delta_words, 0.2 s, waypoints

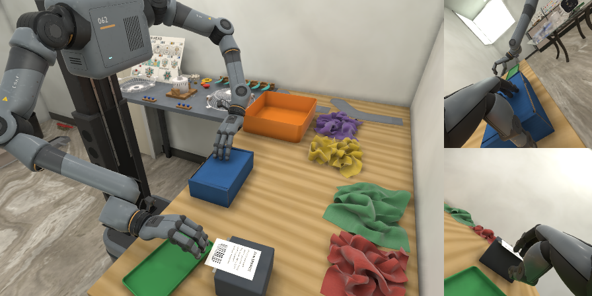R -85 562 415, 69 67 -28, 62 -74 -25, 30, tips 17 24 123, 26 69 124, 6 70 124, -15 70 121. L -15 568 834, -8 97 -24, 38 25 89, 96, tips 17 13 122, 29 -106 123, 6 -105 124, -18 -107 121. Base. Camera 639, -2 55 83, 100 4 0

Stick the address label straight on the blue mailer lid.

R right 15 near 6 tipaway 0 open 1t501500500i500500500m500500500r500500500 L right 4 up 26 away 4 tipaway 2 tipright 1t500500500i500500500m500503501r500500500 B500500500
